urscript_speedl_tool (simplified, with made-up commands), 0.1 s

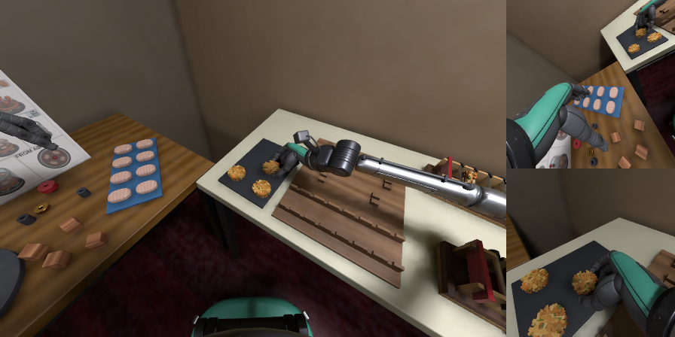R 71 400 371, -60 80 3, 4 -1 100, 33, tips 16 13 125, 15 78 126, 6 43 69, -10 40 61, -21 39 56. L -403 202 190, 1 100 0, -41 0 -91, 96, tips 15 12 123, 21 -106 124, 4 -106 125, -13 -107 122, -28 -104 102. Base. Camera 423, 0 74 67, 100 0 0

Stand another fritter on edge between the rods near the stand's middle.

right: speedl(in_tool([0.031, -0.001, -0.042, 0.00, 0.00, 0.00]), a=5)
right: rq_move(207)
right: set_thumb([0.000, 0.000, 0.000])
right: set_index([0.000, 0.000, 0.000])
right: set_middle([0.000, 0.000, 0.000])
right: set_ring([0.001, 0.004, -0.011])
right: set_little([0.000, 0.000, 0.000])
left: speedl(in_tool([0.000, 0.000, 0.000, 0.00, 0.00, 0.00]), a=5)
left: rq_move(0)
left: set_thumb([0.000, 0.000, 0.000])
left: set_index([0.000, 0.000, 0.000])
left: set_middle([0.000, 0.000, 0.000])
left: set_ring([0.000, 0.000, 0.000])
left: set_little([0.000, 0.000, 0.000])
set_base([0.000, 0.000, 0.00])
